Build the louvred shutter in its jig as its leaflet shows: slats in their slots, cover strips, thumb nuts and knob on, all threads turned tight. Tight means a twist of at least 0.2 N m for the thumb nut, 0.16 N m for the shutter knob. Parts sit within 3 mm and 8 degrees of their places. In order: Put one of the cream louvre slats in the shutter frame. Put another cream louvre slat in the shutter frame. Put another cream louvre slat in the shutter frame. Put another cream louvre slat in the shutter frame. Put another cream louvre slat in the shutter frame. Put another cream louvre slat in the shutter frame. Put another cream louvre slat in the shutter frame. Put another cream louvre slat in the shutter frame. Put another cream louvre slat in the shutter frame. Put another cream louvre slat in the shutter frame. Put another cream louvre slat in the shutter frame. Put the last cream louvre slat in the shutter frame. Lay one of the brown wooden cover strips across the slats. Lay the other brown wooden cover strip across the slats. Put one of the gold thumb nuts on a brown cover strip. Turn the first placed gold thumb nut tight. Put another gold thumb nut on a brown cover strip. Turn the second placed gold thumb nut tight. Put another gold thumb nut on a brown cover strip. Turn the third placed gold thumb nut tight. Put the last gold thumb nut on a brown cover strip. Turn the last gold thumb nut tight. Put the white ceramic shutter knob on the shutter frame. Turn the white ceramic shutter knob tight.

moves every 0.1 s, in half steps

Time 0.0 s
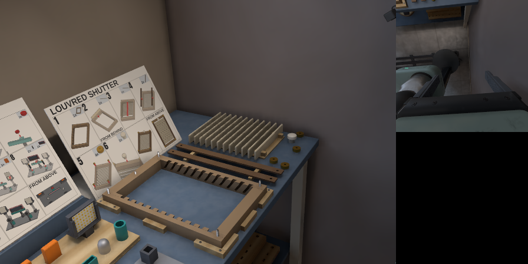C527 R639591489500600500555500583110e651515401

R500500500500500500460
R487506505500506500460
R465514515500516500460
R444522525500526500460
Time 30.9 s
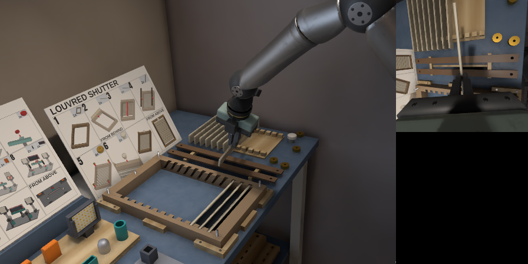C527 R518641503486593534582530451005e580533436

R464504400508498517500
R461504401504498519500
R461504401501498523500
R462504399501498523500
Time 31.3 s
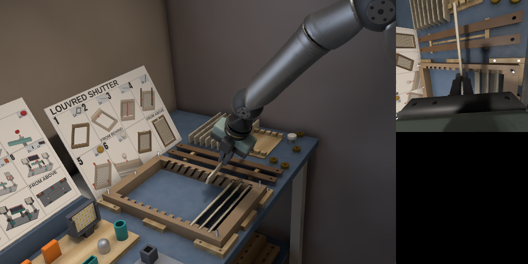C527 R509642481471588537576545453005e580529421

R462504399501500523500
R461506401501500523500
R466512412500498517500
R470518427501498513500
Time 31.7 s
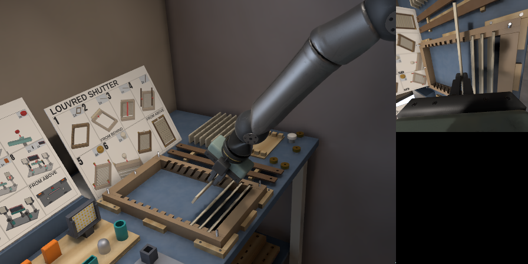C527 R502644461458583537569556454005e579530406

R477522445
R482520459501500503500
R489514478
R494506491
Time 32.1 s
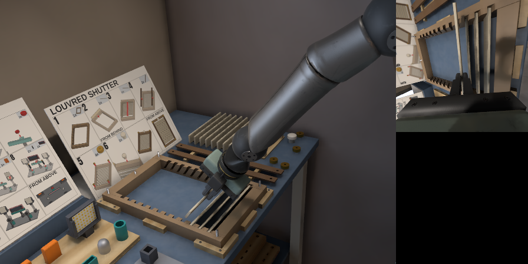C527 R498647453456582538568558454005e576533397

R499502497
hold
hold
hold
R489514502
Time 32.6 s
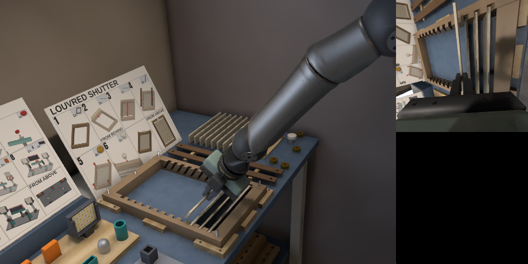C527 R498647453456582538568557454005e575533397

R479528503
R478530507497498501500
R484524509495496504500
R486524510492494504500
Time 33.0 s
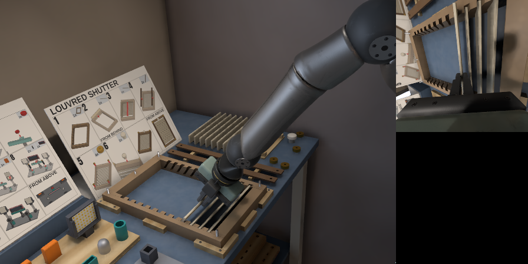C527 R494653455455582536568557454005e570537401

R486524510493494503500
R487522508
R488518507
R493510503
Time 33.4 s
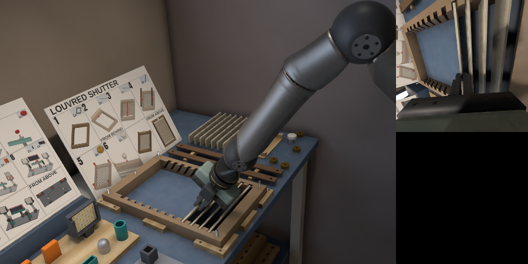C527 R491658457453582532568557454005e567539408

hold
hold
R499502502500500500510
R499498502500500500509
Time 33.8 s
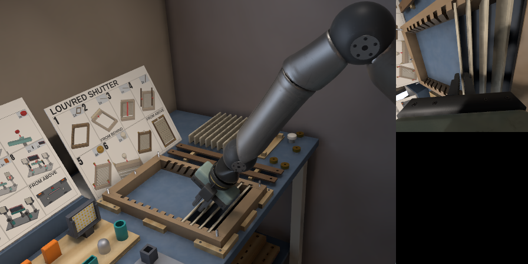C527 R491658457453582532568557454015e567539408

R509482494
R522464489
R537450503498500492500
R546450529498502482500
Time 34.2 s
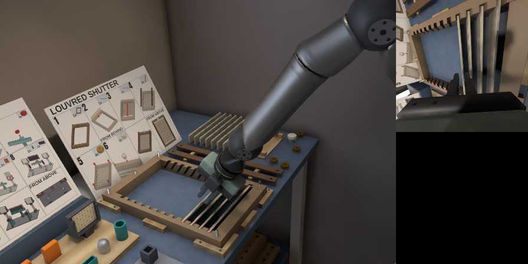C527 R497650457457584531571554454014e573534408

R544468564497502479500
R534488588497502479500e515492578
R530498602497502479500
R531498603498502482500
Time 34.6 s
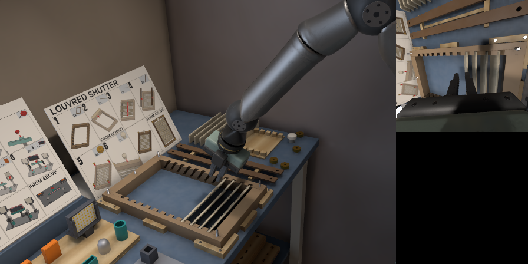C527 R505647476471591531577541452014e578531422

R531500603498500482500
R531500603498500482500
R529498600494502484500
R529498597490502486500
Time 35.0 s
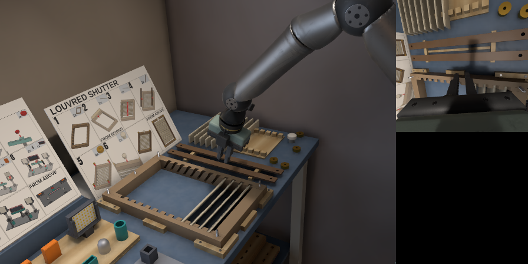C527 R512647499483595527582529450014e578535437

R529500600486502485500
R530500598483500489500
R529498597482500490500
R529496597481502489500
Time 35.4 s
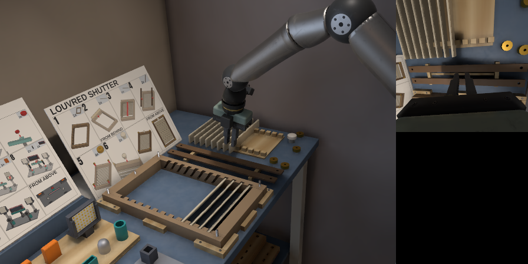C527 R518646520492599515583514447014e579543454

R527500598481502489500
R530502595482502490500
R529506585486502493500
R528514572489500495500
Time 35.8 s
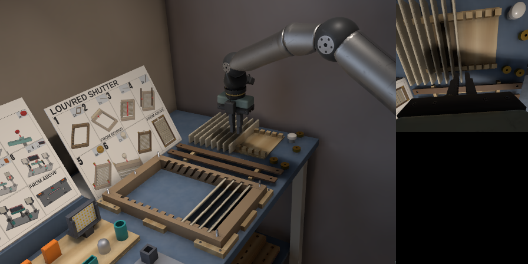C527 R525647540499600501583502444014e579557471

R527520557495500497500
R522522542
R511514522500500500500
hold
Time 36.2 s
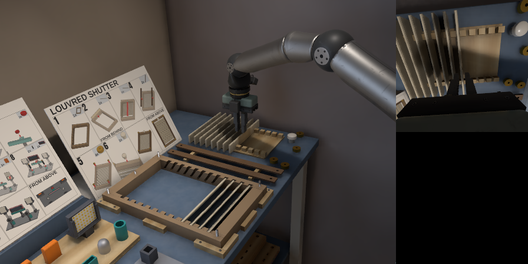C527 R529651548500600500583500445014e580566478

hold
hold
R500514500
R500526500
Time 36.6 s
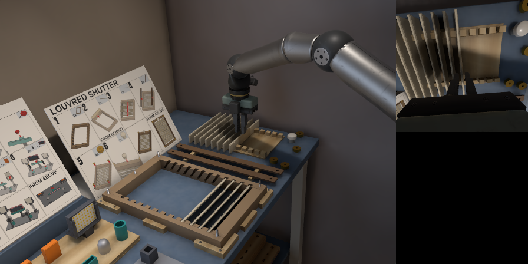C527 R529653548500600500583500445014e580566478

R498530499
R498526499
R500514500
hold
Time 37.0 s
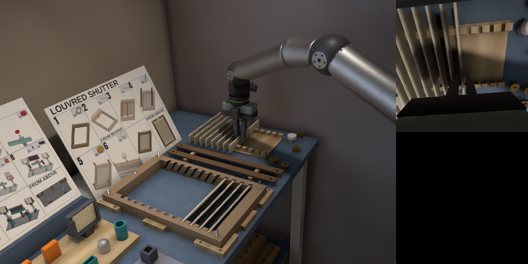C527 R529657548500600500583500445014e579568479

hold
R500500500500500500486
hold
hold
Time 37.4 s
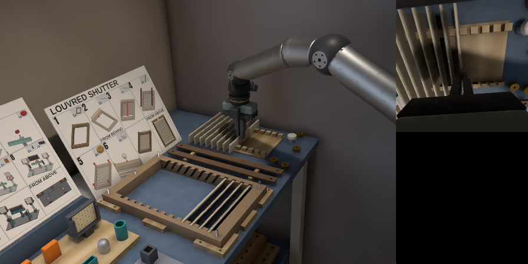C527 R529657548500600500583500445005e579568479

hold
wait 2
R500478500502500501500
R498452499503500502500
R495428489511500502500
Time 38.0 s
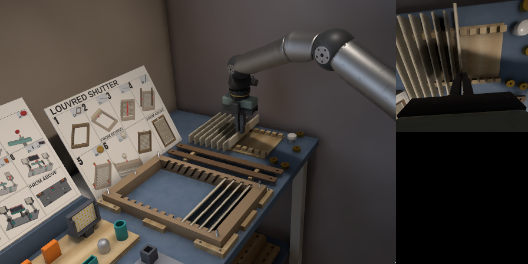C527 R528650547499600502583502445005e580565477

R488422475518500505500e515422452
R479444445522498507500
R470476419522498507500
R463494405521500505500
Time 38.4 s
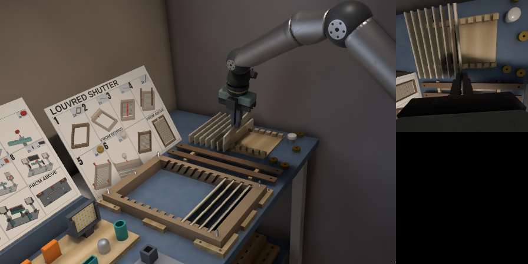C527 R523640534494598518583515447005e582547463

R465500406518500505500
R465504406518498505500
R466504404520498506500
R464502400516500508500
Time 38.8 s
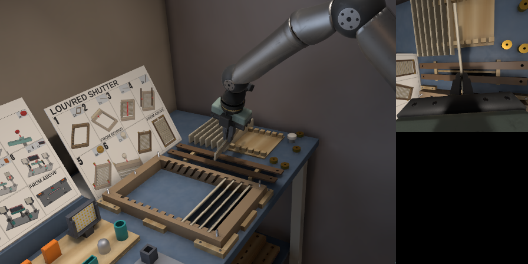C527 R515641512489594532583527451005e579538445

R463502402511500512500
R463504402508498517500
R461504401504498522500
R461504401501500523500
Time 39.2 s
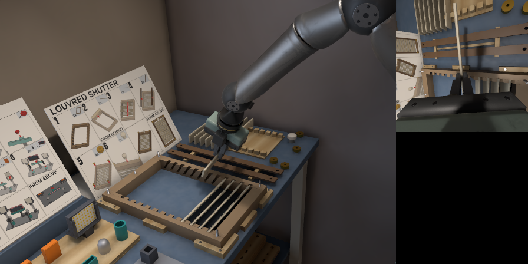C527 R506641490475590537578541453005e578533429

R462504399501500523500
R462504399501498523500
R461504401501498523500
R465512413500498517500
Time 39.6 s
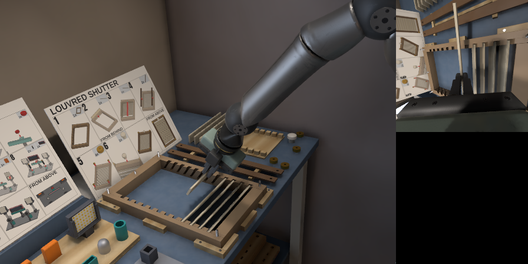C527 R498643468460584537570554454005e577531414

R470518427501498513500
R475522444
R482522459
R489514478
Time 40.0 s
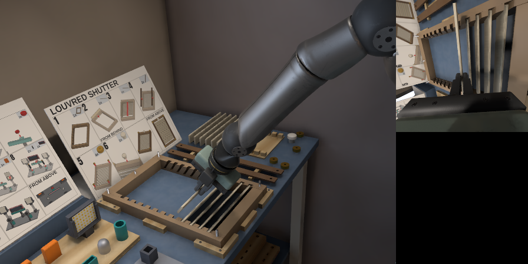C527 R493647457457582538568557455005e573535403

R494506491
R498502496
hold
hold
hold
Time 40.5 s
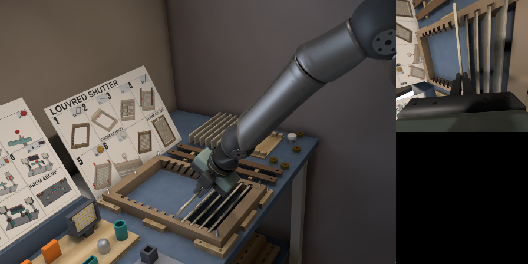C527 R492647457457582538568557455005e572535401

R492514502
R481526504499502502500
R481528506498500503500
R487524508495496504500
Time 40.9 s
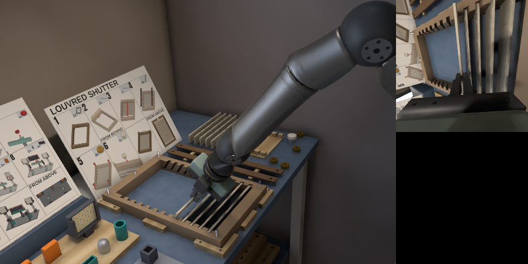C527 R489652458456582537568557454005e569539403

R486524510494494505500
R485526512492494504500
R489522509
R491518506
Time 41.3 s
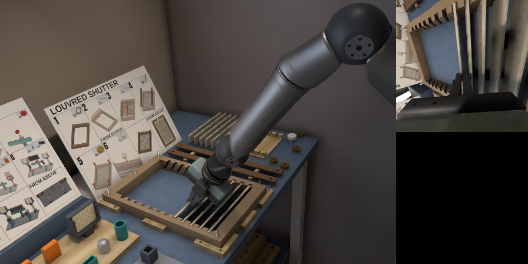C527 R487657460452582532568557454005e566541412

R493510503
hold
hold
R499500502500500500510
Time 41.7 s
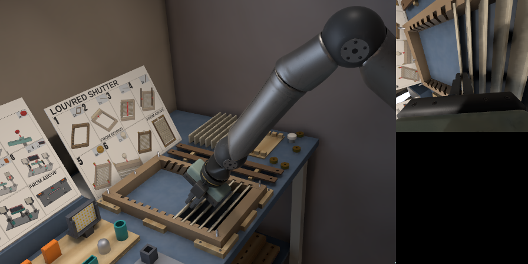C527 R486658460452582532568557454005e565541412

R500496500500500500509
R509482494
R523464491499500497500
R537450503499502487500
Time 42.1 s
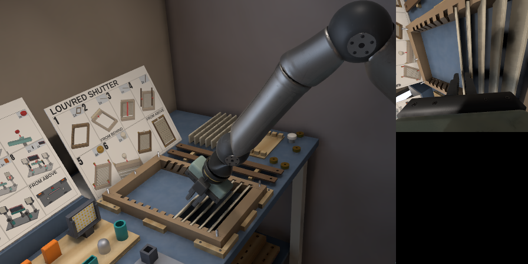C527 R488654459453582532568557454014e568538411

R547450527499502477500e547460534
R543468561498502474500
R538488591496502473500
R532500602495502475500
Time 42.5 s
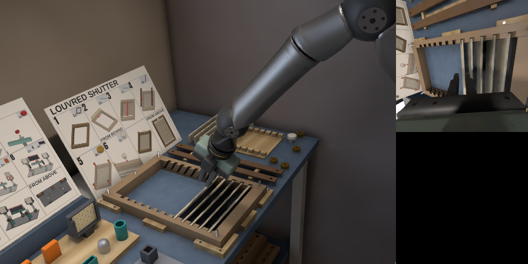C527 R497647471469590531577543452014e575533423

R531500603496502478500
R532500599493500478500
R532500599487500479500
R532498599481502482500
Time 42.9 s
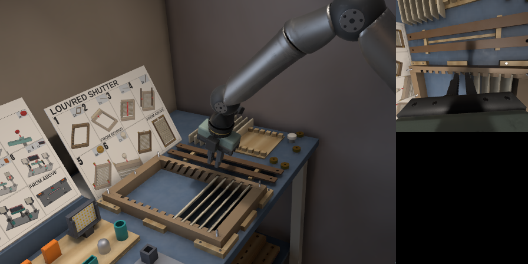C527 R505647494485596525582526450014e575538439

R530498595477502484500
R530500595476502486500
R530500595475502488500
R529498597478502490500
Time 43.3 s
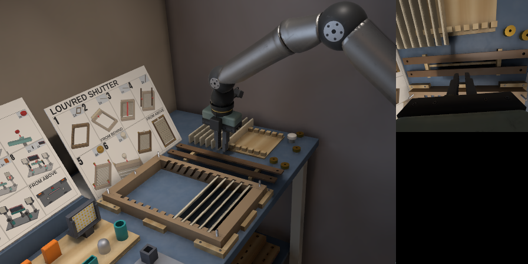C527 R511646515496600507583507445014e576548458

R527498598486500493500
R526500600493500496500
R527502598
R528506587
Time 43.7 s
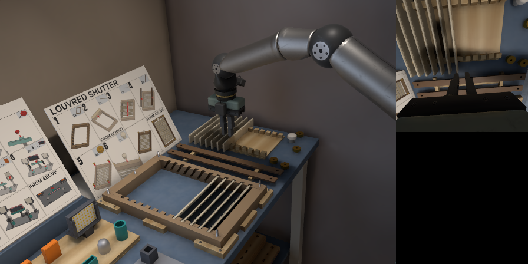C527 R518646537500600500583500445014e576563473

R527514574
R526520558
R521522543
R513514523
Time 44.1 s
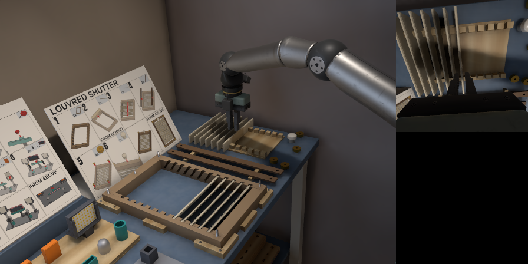C527 R523650550500600500583500445014e578573480

hold
hold
hold
R500514500
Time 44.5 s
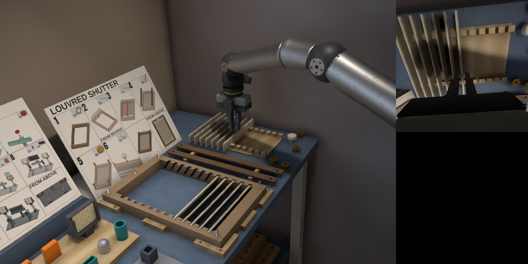C527 R524651551500600500583500445014e578573481

R498526499
R498530499
R500524500
R500516500
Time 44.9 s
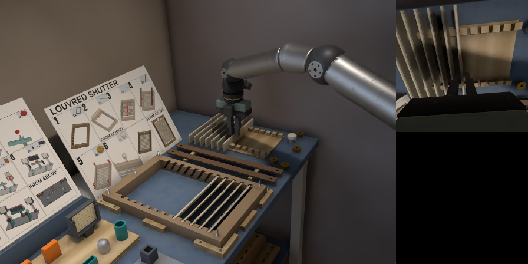C527 R524656551500600500583500445014e577576481

hold
hold
R500498500500500500486
hold
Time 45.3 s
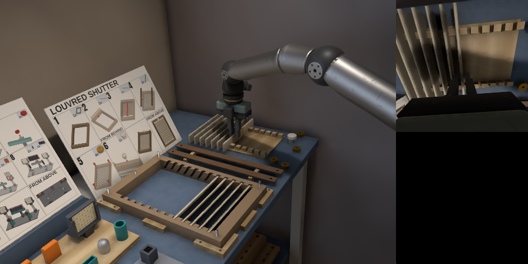C527 R524657551500600500583500445005e577576481

hold
hold
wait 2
R504500501500496500500
R508500498500494500500
